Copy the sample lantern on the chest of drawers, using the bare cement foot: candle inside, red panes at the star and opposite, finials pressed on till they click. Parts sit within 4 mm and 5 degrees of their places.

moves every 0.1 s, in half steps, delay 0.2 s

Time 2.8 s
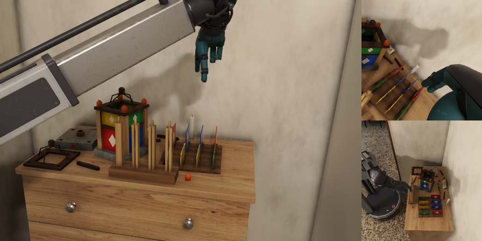C519 R517543482499600500497500600093t515490622i524603619m506605623r491532578l482532571e500503445

R505502503
hold
hold
hold
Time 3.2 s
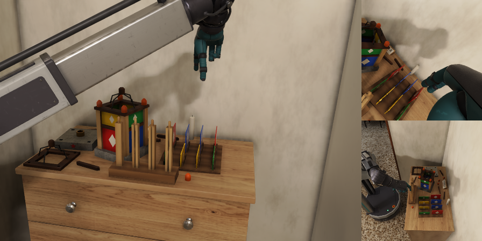C519 R516542482500600500497500600093t515490622i524603619m506605623r491532578l482532571e500504446

R485492517500506500500t500501500m500499500
R471484533500514500500t500505500i500496501m500496500
R455476555500522498500t500508500i500493502m500492500
R445472568502526498500t500510500i500491503m500490500
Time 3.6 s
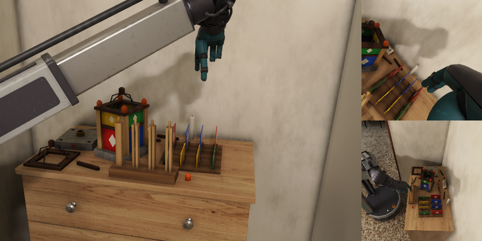C519 R515542483500600500498500600093t515490622i524603619m506605623r491532578l482532571e499503446

R439482582502528498500t500510500m500489500
R440494589500528498500t500511500i500493502m500489500
R445510593500526498500t500511500i500492501m500489500
R449524594502522498500t500509500i500490501m500489500
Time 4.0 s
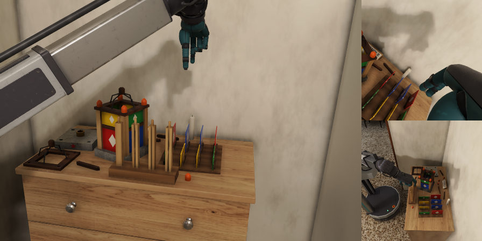C519 R505537496501600500516500599078t515501622i524594622m506594623r491532578l482532571e485500457

R453536593502520498500t500507500i500489500m500489500
R455540593502518498500t500505500i500489500m500489500
R457544591500518498500t500505500i500489500m500495500
R456548589500516498500t500506500i500496500m500496500
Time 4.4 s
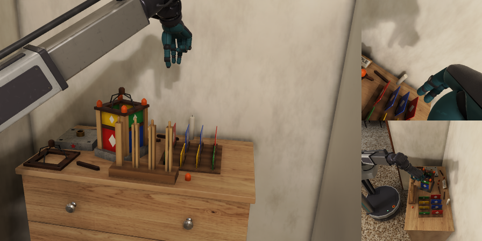C519 R494542516502600500533500594054t515513622i524583623m506580623r491532578l482532571e470503474

R456552587501516496500t500507500i500496500
R454554585501514496500t500500499i500497499m500496499r500499499
R453554583502514498500t501510497i499490499m500491498r500499496l501500497
R455556583502514498500t500501500i500499500m501500500r500499500l501500500
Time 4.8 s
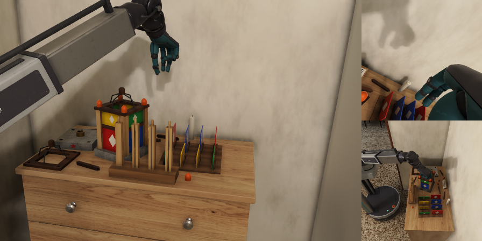C519 R485552534504600499545499589039t515520622i524574623m506573623r491532578l482532571e459512491

R455558581502514498500t500505500i500501500m500499500r499500500
R453558579501514496500t499498501i500505500m500505501r500500501l500500502
R451558578501514496500i500502500
R449558578502514498500
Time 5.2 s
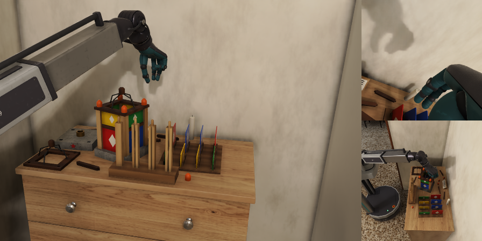C519 R476564551505600499554498584030t516524621i524570623m506569622r491531578l482532570e448523507

R446554576502516498500
R444554575502518498500
R442552575502520498500
R440552573502522498500
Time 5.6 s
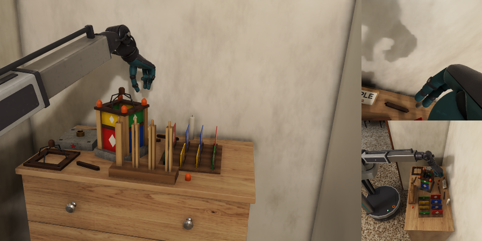C519 R465576568507600499564497577034t515523622i524572623m506572623r492531578l482532570e436533523

R437554568502524498500
R436558564504526497500
R439566549504530497500
R446572530504534499500
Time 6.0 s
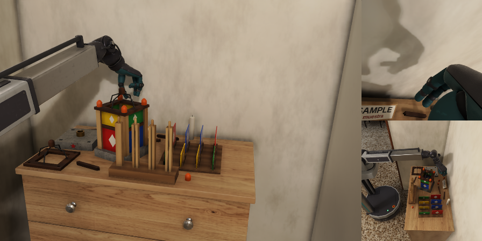C519 R453587583508600498575495566034t515523622i524572623m506572623r492531578l482532570e421543540

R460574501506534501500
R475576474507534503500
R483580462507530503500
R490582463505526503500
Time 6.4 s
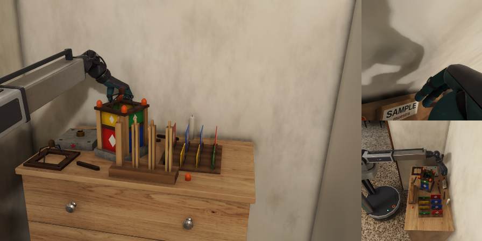C519 R441602589509600500589492546034t515523622i524572623m506572623r492531578l482532570e408557549

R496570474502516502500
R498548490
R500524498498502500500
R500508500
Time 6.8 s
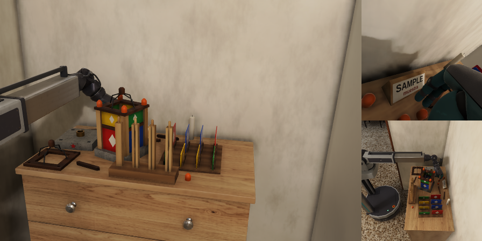C519 R439619582507600502596492528034t515523622i524572623m506572623r492531578l482532570e403572545

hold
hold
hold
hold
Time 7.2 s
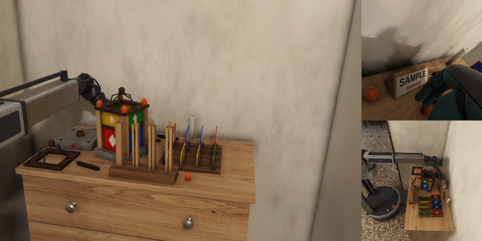C519 R439622582507600501596493527034t515523622i524572623m506572623r492531578l482532570e403574546

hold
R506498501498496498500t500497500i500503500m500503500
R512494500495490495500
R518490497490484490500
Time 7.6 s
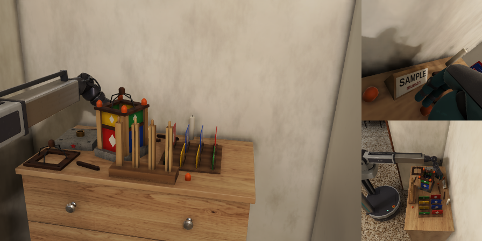C519 R439622582507600501596493527034t515523622i524572623m506572623r492531578l482532570e403574546

R524488496483480487500
R528488495482478487500
R528490495482476487500
R529492489482476487500
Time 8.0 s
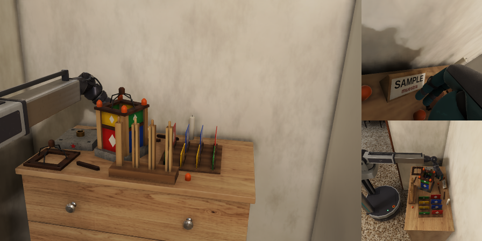C519 R442620581514599495592489538039t515521622i524575623m506575623r492531578l482532570e405574545

R528496485484480489500
R520510486491486493500
R511526492495494497500
R506522497
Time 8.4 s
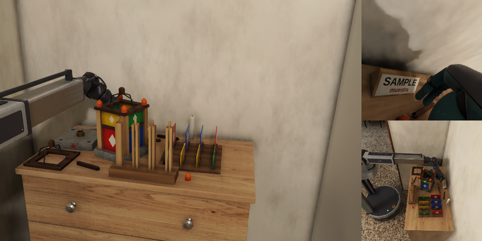C519 R449618579524596485583487554039t515520622i524575623m506575623r492531578l482532570e409573544

R502508500500500500500
hold
hold
R500514502t500502500m500498500
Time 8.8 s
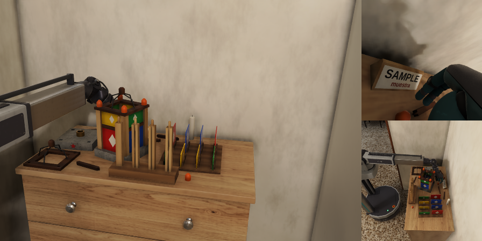C519 R450622578526595484581487557039t515520622i524575623m506575623r492531578l482532570e410577543

R500530500t500505500i500497500m500495500
R500536500t500509500i500493500m500492500
R500534500t500511500i500490500m500490500
R500520502t500510500i500490500
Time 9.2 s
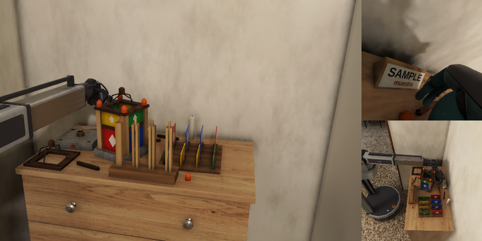C519 R450625578526595484581487557036t515522622i524574623m506573623r492531578l482532570e410579542

Rt500503500i500495500m500495500
R500500500t500503500i500497500m500496500
Rt500501499i500499500m500498499
Rt501507497i500498499m500497498r500499497l501500498
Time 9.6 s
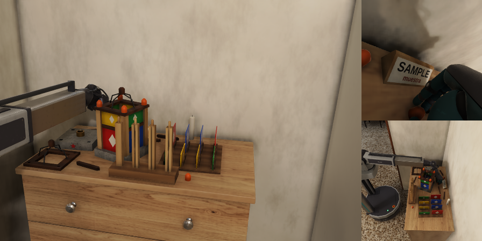C519 R450629578526595484581487557016t515533622i524563623m506564623r492531578l482532570e410583543

Rt501510496i499496499m500495497r500499496l502499496
Rr500499496
Rt500508498r500499496l502500496
Rr500499496l502500496
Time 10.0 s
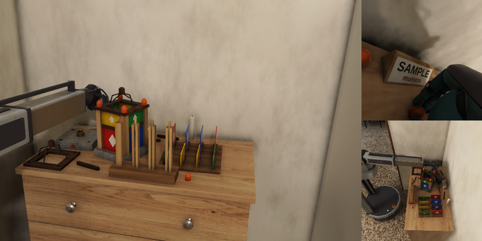C519 R450629578526595484581487557014t515534621i524562623m506563623r492531577l482532569e410583542

Rr500499496l501499496
Rr500499496l501499496
Rr500499496l500499496
Rr500499496
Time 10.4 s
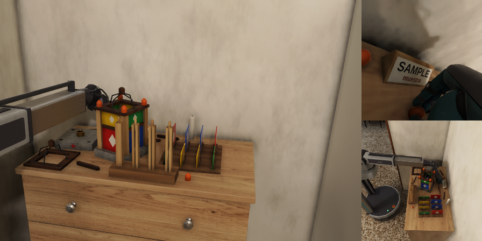C519 R450629578526595484581487557013t515534621i523561622m506563622r492529572l484531563e410583542

Rr500499496l500500498
hold
Rr500500497l501501499
hold
R500498500
R500482502
R501462506498498500500r500501497
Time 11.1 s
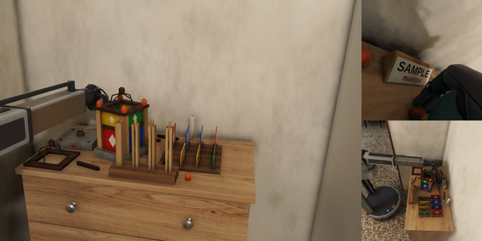C519 R450629578526595484581487557013t515534621i523561622m506563622r492528566l484531557e410583542

R507438519494496499500
R518422531490494500500
R540418521488490502500
R564426497491486506500
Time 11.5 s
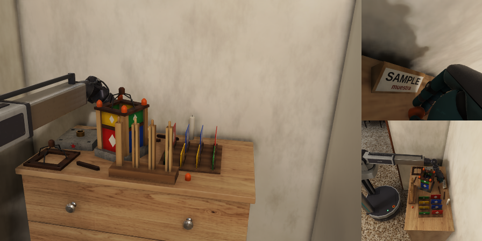C519 R451619580526595482580489559013t515534621i523561622m506563622r492529565l484531557e410576544

R579434474495486505500
R587442461497486505500t500509496i500496499m499494498
R585454453497486505500t500511496
R586460445499486506500t500512496i499495499m500493498
